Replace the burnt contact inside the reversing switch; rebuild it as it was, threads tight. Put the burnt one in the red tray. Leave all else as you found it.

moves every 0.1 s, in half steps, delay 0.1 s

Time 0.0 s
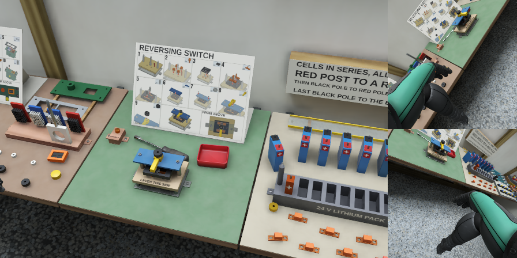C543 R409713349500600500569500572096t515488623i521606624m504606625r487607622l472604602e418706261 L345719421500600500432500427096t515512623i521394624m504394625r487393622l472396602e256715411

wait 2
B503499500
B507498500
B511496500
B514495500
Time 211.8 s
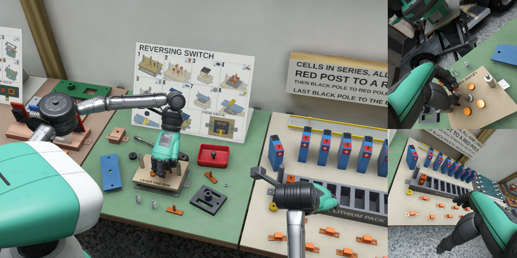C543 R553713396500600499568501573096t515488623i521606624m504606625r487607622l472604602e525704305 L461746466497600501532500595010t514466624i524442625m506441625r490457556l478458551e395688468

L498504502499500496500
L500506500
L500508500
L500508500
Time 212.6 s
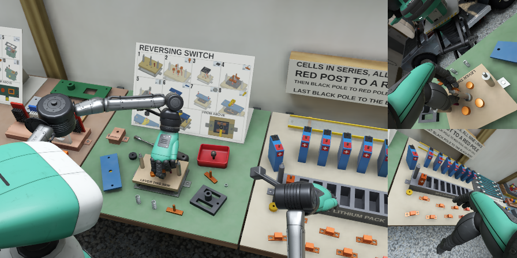C543 R553713396500600499568500573096t515488623i521606624m504606625r487607622l472604602e525704305 L461747467500600500532500595010t514466624i524442625m506441625r490457556l478458551e393690468

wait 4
Lt501483494i498510496m500510495
Lt502480493i498512496m500512495
L500502500t502479492m499512494
L500506500i498511496
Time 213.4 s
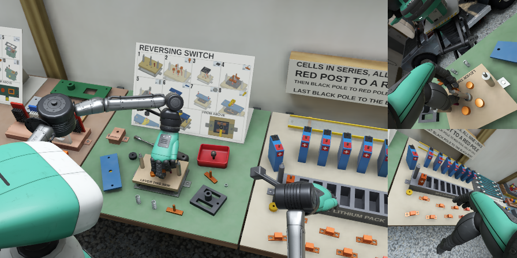C543 R553713396500600499568500573096t515488623i521606624m504606625r487607622l472604602e525704305 L461747467500600500532500595009t514466624i524443625m507441625r490457556l478458551e393690468

L500508500
L500510500
L500512500
L500514500
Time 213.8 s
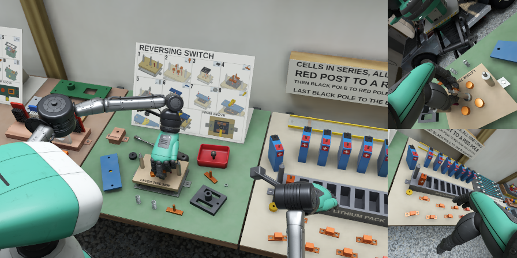C543 R553713396500600499568500573096t515488623i521606624m504606625r487607622l472604602e525704305 L461748467500600500532500595008t514465624i524443625m505442625r490457556l478458551e393690468

L500514502
L500516502
L498518502
L498518502
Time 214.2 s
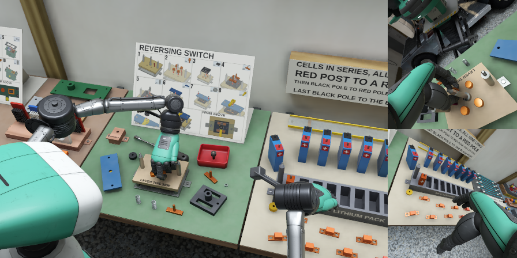C543 R553713396500600499568500573096t515488623i521606624m504606625r487607622l472604602e525704305 L461749467500600500532500595008t514465624i524443625m505442625r490457556l478458551e394691468

L500518502
L500516502
hold
hold
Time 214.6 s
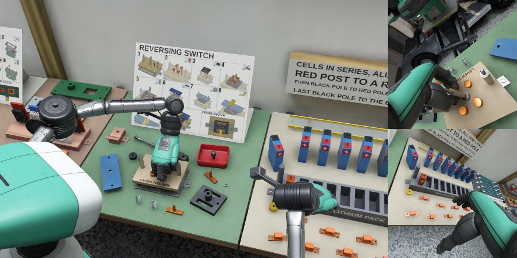C543 R553713396500600499568500573096t515488623i521606624m504606625r487607622l472604602e525704305 L461751467500600500532500595008t514465624i524444625m505442625r490457556l478458551e394691468

L500500502
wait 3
L500500500
hold
hold
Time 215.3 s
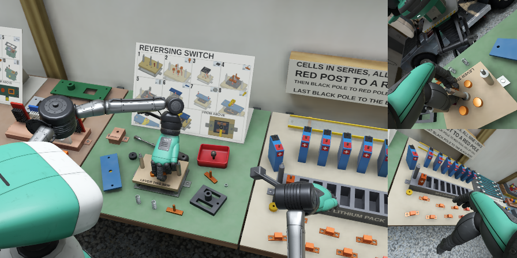C543 R553713396500600499568500573096t515488623i521606624m504606625r487607622l472604602e525704305 L461750467500600500532500595008t514465624i524443625m505442625r490457556l478458551e394691468

Lt502480493i497511495
Lt502481493m500511495
L500504500t501491497i499505498m500505498
L500508500t501500500i501500500m500499500
L500510500t500501500i500499500
Lt500501500i500498500m500498500
Lt500502500i500498500m500498500
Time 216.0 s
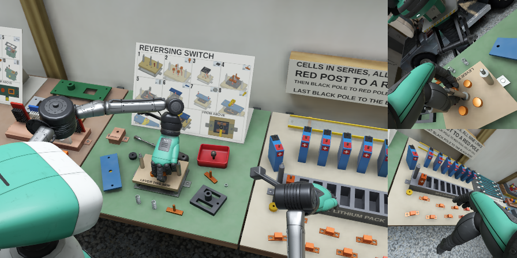C543 R553713396500600499568500573096t515488623i521606624m504606625r487607622l472604602e525704305 L461751467500600500532500595012t515468624i524442625m505440625r490457556l478458551e394692468

L498504500t500502500i500497500m500497500
Lt500502500
Lt500502500m500499500
hold
hold
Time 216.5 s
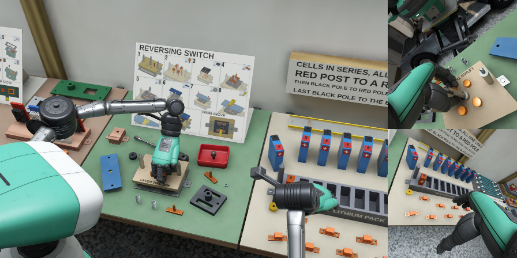C543 R553713396500600499568501573096t515488623i521606624m504606625r487607622l472604602e525704305 L461752467500600500532500595018t514471624i524438625m505437625r490457556l478458551e394692468

L500490500500500502500t500500499
L502474500499500508500
L499470492499500508500
L497478479499500506500t500499501i500498500r500500503l500502504
L494492473m501499500r500501504l500501503
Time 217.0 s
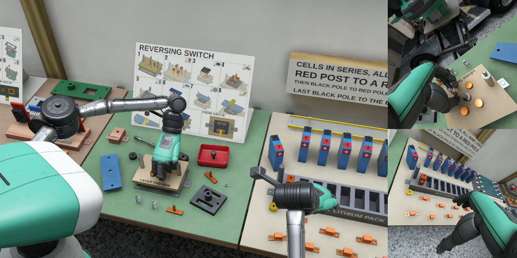C543 R553713396500600499568501573096t515488623i521606624m504606625r487607622l472604602e525704305 L461748467496600500532502595018t514471623i524438625m505437625r490457556l478458551e395691468

L496502477t501500501r500502507l501502506
L496512487r500501504
L499516496r500499503l501501504
L500520498r500500502
